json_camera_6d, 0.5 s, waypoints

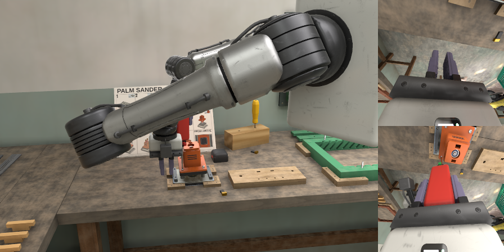R -26 -15 1079, 1 95 32, 91 -14 38, 42. L -67 129 1003, 2 95 32, 99 -5 8, 15. Base. Camera 564, -2 -95 -32
{"right": {"position": [-0.026, -0.015, 1.079], "rotation": [-0.410, -0.291, 0.864, 0.912, -0.143, 0.385], "gripper": 0.042}, "left": {"position": [-0.067, 0.129, 1.003], "rotation": [-0.097, -0.318, 0.943, 0.995, -0.054, 0.084], "gripper": 0.015}, "base": [0.000, 0.000, 0.000]}

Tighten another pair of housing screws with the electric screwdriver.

{"right": {"position": [-0.023, -0.009, 1.082], "rotation": [-0.408, -0.293, 0.864, 0.913, -0.152, 0.379], "gripper": 0.032}, "left": {"position": [-0.066, 0.130, 1.003], "rotation": [-0.097, -0.318, 0.943, 0.995, -0.054, 0.084], "gripper": 0.015}, "base": [0.000, 0.000, -0.001]}
